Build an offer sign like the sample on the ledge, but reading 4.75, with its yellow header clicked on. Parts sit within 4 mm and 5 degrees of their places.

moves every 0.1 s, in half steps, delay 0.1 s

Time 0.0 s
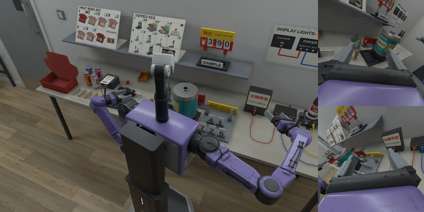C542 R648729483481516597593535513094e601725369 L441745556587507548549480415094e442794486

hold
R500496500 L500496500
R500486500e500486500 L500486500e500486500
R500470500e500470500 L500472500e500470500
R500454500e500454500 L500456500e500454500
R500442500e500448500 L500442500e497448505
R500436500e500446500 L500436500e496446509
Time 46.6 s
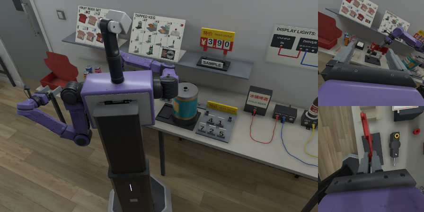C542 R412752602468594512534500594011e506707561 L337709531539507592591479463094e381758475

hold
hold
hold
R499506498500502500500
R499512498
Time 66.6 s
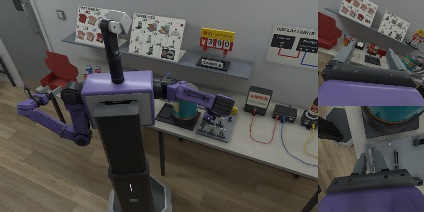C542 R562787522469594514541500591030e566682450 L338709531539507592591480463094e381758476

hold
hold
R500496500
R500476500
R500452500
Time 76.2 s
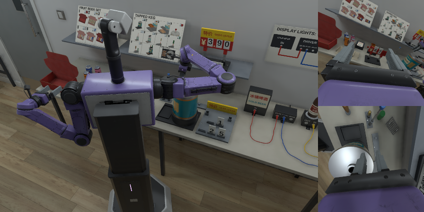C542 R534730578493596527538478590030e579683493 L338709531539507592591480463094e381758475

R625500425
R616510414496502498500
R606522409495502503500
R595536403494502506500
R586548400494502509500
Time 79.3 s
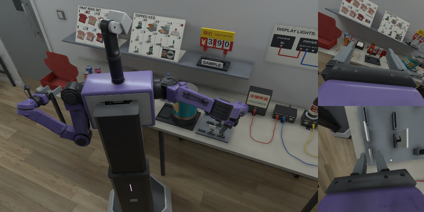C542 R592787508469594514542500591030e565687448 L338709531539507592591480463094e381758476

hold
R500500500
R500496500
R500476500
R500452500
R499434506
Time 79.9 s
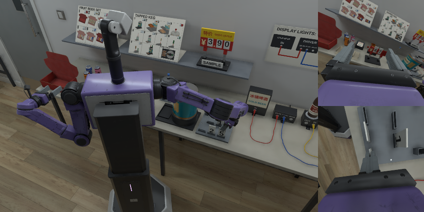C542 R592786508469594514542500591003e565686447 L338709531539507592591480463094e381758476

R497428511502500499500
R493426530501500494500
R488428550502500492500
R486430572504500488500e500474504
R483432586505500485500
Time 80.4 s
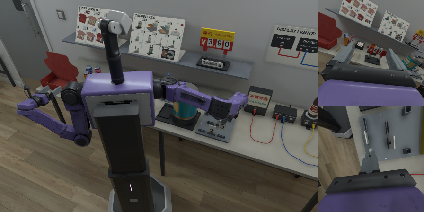C542 R591771512472595515543498590003e562680444 L338709531539507592591480463094e381758476

R481432599507500481500
R476430606507500481500
R475430612509500480500
R470430615509500480500
R463432615507502481500
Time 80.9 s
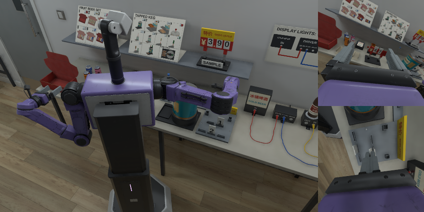C542 R586756533484597519542489590003e565677448 L338709531539507592591480463094e381759476

R455432613507500484500e534498552
R445434609506500487500e536498562
R439434606507500489500e536502569
R428436601e536508577
R422438598504498495500e534510578
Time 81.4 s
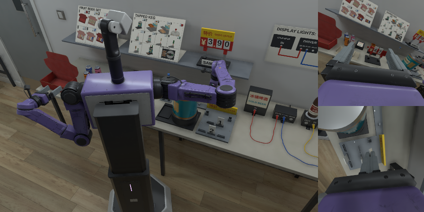C542 R576742556496597524540480589003e572677460 L338709531539507592591480463094e381758475

R413440591503498498500e531512584
R406444587503498501500
R397446578502498503500
R392450572
R384456563501496506500
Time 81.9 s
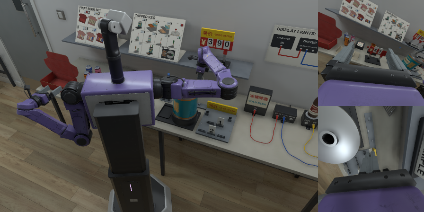C542 R558730575497597526539477589003e578680479 L338709531539507592591480463094e381758475

R377460555500496507500
R369464543499496510500
R366468534499496510500
R363474526498496513500
R361480518498496513500e480516597
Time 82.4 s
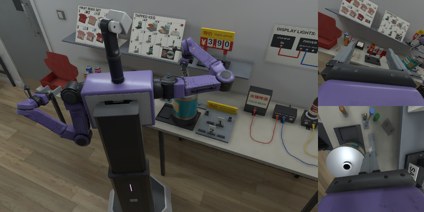C542 R532721586492596525538480590003e578684502 L338709531539507592591480463094e381758475

R360486514497496514500e469518599
R358490510496496512500e463520600
R359496512496496512500e452520605
R359500512496496512500e447520601
R359506512496498509500e439520599
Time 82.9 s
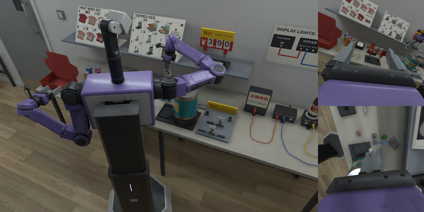C542 R502718589483596522537485592003e572688523 L338709531539507592591480463094e381758475

R359510512496498509500e431520597 Le498502501
R359514512496498509500e423518592
R360520514495496510500e416522585
R360522514495496510500e412520578
R362526513494496509500e402524573
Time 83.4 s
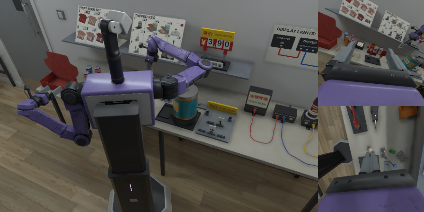C542 R472720592476595518536491593003e556692544 L338709531539507592591479463094e381758476

R365532513495496508500
R366534515495498508500
R370546514495498508500
R379552514495498508500
R409558509497498507500
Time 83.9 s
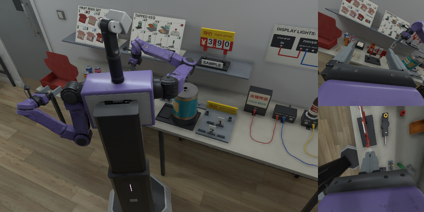C542 R443727594471595513534498594003e535696557 L338709531539507592591480463094e382758475

R443556507
R476542503
hold
hold
hold
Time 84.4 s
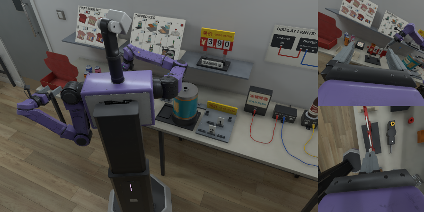C542 R430737595468594511533501594003e525702560 L338709531539507592591480463094e381758475

hold
hold
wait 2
R503500501
R501500502
R501500502
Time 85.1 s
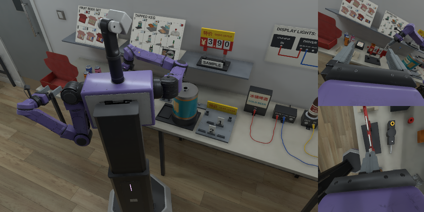C542 R431737595468594511533500594003e525702560 L338709531539507592591480463094e381758475

hold
hold
R499506498
R498514497
R498524497
R499530498500498500500
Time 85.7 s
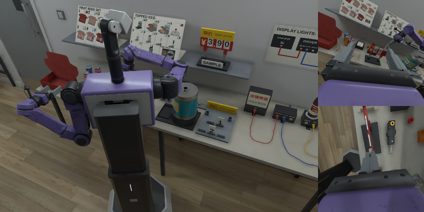C542 R431738595468594511533500594003e525702560 L338709531539507592591480463094e381758475

R502542499
R502556499e501534490
R502566499
R500568500
R500556500
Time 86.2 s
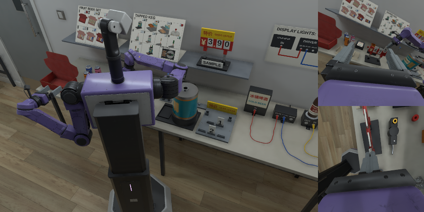C542 R431747595468594511533500595003e525707558 L338709531539507592591480463094e381758475

R500540500
hold
hold
R500502500
hold
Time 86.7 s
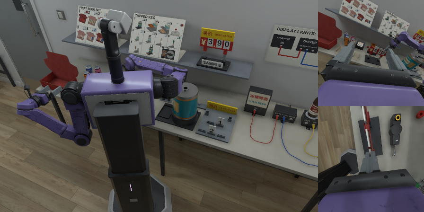C542 R431755595468594511533500595003e525711557 L338709531539507592591480463094e381758475

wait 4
R499500498
hold
hold
R500500500500500500517
hold
hold
hold
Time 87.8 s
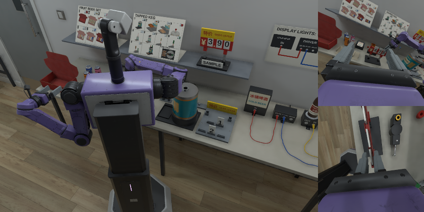C542 R430755595468594511533500595020e525711557 L338709531539507592591480463094e381758475

R504480500
R509446499
R533422501502502496500
R571422501506502494500
R606440500508504490500e581466478
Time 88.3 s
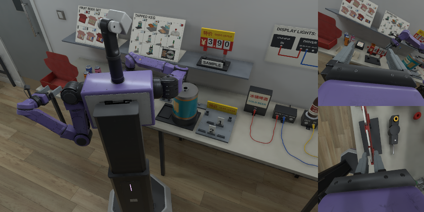C542 R432749595468594511533500594020e527708557 L337709531539507592591479463094e381758475

R629456500508504490500
R639468501509504488518
R642474501509504488500
R642478501509504488500
R641480500509506488500
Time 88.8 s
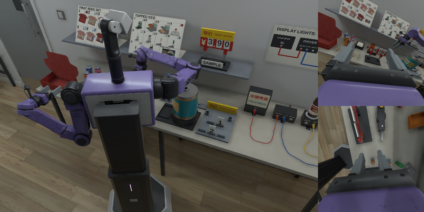C542 R457739596475595519535491593038e546700550 L338709531539507592591480463094e381758475

R643482499508506486500e581472429
R644482500508506483500e576476422
R644484500507504484500
R644486500506504482500
R645492499506504482500
